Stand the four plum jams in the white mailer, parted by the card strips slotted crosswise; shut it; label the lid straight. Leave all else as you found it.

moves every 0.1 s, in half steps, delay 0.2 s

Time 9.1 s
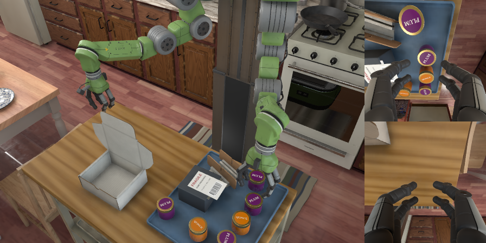C542 R408712518500600500418500557032t518476647i518524647m482524647r482476647e473661558 L549718415490599487579500439062t518540647i518461647m482461647r482539647e570684494

R427488426493500495500
R433490425492500497500 L500500502
R445490422492500497500
R469496413492500497500
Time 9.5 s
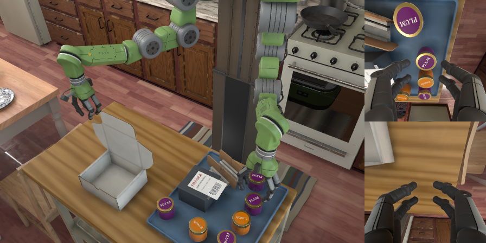C542 R395711505505600498418505557032t518476647i518524647m482524647r482476647e457658547 L550723415489598486579500439062t518540647i518461647m482461647r482539647e570686496

R492504408492500497500
R522514410492500497500
R543520413492500497500
R557524419492500497500
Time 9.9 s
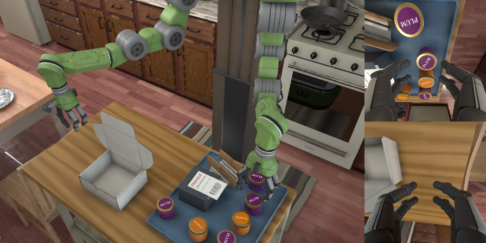C542 R387710487508599494418510556032t518476647i518524647m482524647r482476647e445653536 L550723415489598486579500439062t518540647i518461647m482461647r482539647e570686496

R562526425493500495500
R559524433493500495500
R552520440
R538512458496502498500
